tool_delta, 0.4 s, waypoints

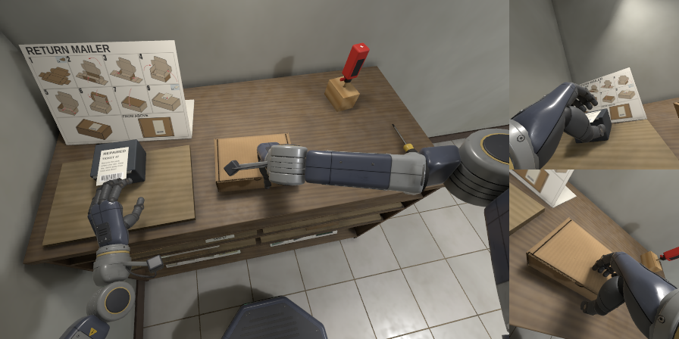R 39 564 316, 0 100 -4, -12 4 99, 70, tips 14 5 124, 21 89 125, 4 93 125, -12 89 122, -28 91 109. L -290 526 232, 2 52 86, 37 79 -48, 42, tips 15 -18 125, 21 -75 125, 4 -75 125, -13 -76 122, -27 -78 109. Base. Camera 1473, 2 87 50, 100 -2 0

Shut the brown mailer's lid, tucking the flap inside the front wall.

R495501491502500496499t500501500i500501500m500496501r500500500l500500500 L500500500500501498499t501500500m500500500r500500500 B500500500
